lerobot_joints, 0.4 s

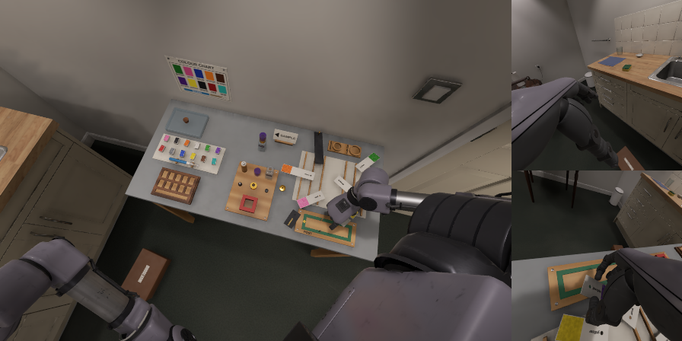R joints -56 46 123 56 -53 -63, 78 -355 55, -18 -18 -97, 22 95 -22, 18, tips 15 23 109, 23 68 109, 5 45 63, -12 43 55, -28 40 50. L joints 20 -1 105 -47 -100 85, 509 394 335, 40 14 -91, 12 -99 -10, 96, tips 15 12 123, 26 -105 124, 5 -106 125, -16 -106 122, -40 -102 103. Torso joints 730. Base. Camera 200 -40 887, 26 -26 -93, -71 -71 0
{"right_j1.pos": -56.4, "right_j2.pos": 46.0, "right_j3.pos": 123.1, "right_j4.pos": 56.2, "right_j5.pos": -53.1, "right_j6.pos": -62.8, "right_grip.pos": 19, "right_thumb_x.pos": 15.0, "right_thumb_y.pos": 23.0, "right_thumb_z.pos": 108.7, "right_index_x.pos": 22.8, "right_index_y.pos": 67.5, "right_index_z.pos": 109.2, "right_middle_x.pos": 5.0, "right_middle_y.pos": 44.7, "right_middle_z.pos": 62.9, "right_ring_x.pos": -11.8, "right_ring_y.pos": 42.6, "right_ring_z.pos": 55.3, "right_little_x.pos": -27.7, "right_little_y.pos": 40.0, "right_little_z.pos": 50.4, "left_j1.pos": 19.8, "left_j2.pos": -0.8, "left_j3.pos": 104.7, "left_j4.pos": -46.6, "left_j5.pos": -100.1, "left_j6.pos": 85.5, "left_grip.pos": 100, "left_thumb_x.pos": 15.0, "left_thumb_y.pos": 12.0, "left_thumb_z.pos": 123.1, "left_index_x.pos": 25.9, "left_index_y.pos": -105.4, "left_index_z.pos": 124.4, "left_middle_x.pos": 5.0, "left_middle_y.pos": -106.2, "left_middle_z.pos": 125.3, "left_ring_x.pos": -16.1, "left_ring_y.pos": -106.4, "left_ring_z.pos": 121.7, "left_little_x.pos": -39.7, "left_little_y.pos": -102.0, "left_little_z.pos": 103.2, "t1.pos": 729.7, "forward.pos": 0.0, "left.pos": 0.0, "turn_left.pos": 0.0}

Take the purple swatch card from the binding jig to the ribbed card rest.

{"right_j1.pos": -49.0, "right_j2.pos": 41.5, "right_j3.pos": 120.7, "right_j4.pos": 39.4, "right_j5.pos": -62.2, "right_j6.pos": -27.9, "right_grip.pos": 3, "right_thumb_x.pos": 16.5, "right_thumb_y.pos": 33.8, "right_thumb_z.pos": 105.1, "right_index_x.pos": 21.8, "right_index_y.pos": 57.7, "right_index_z.pos": 105.1, "right_middle_x.pos": 5.0, "right_middle_y.pos": 44.7, "right_middle_z.pos": 62.8, "right_ring_x.pos": -11.6, "right_ring_y.pos": 42.3, "right_ring_z.pos": 55.7, "right_little_x.pos": -27.4, "right_little_y.pos": 39.6, "right_little_z.pos": 50.7, "left_j1.pos": 19.8, "left_j2.pos": -0.8, "left_j3.pos": 104.7, "left_j4.pos": -46.6, "left_j5.pos": -100.1, "left_j6.pos": 85.5, "left_grip.pos": 100, "left_thumb_x.pos": 15.0, "left_thumb_y.pos": 11.9, "left_thumb_z.pos": 123.1, "left_index_x.pos": 25.9, "left_index_y.pos": -105.4, "left_index_z.pos": 124.4, "left_middle_x.pos": 5.0, "left_middle_y.pos": -106.2, "left_middle_z.pos": 125.3, "left_ring_x.pos": -16.1, "left_ring_y.pos": -106.4, "left_ring_z.pos": 121.6, "left_little_x.pos": -39.7, "left_little_y.pos": -102.0, "left_little_z.pos": 103.2, "t1.pos": 729.7, "forward.pos": -0.1, "left.pos": 0.0, "turn_left.pos": 0.0}
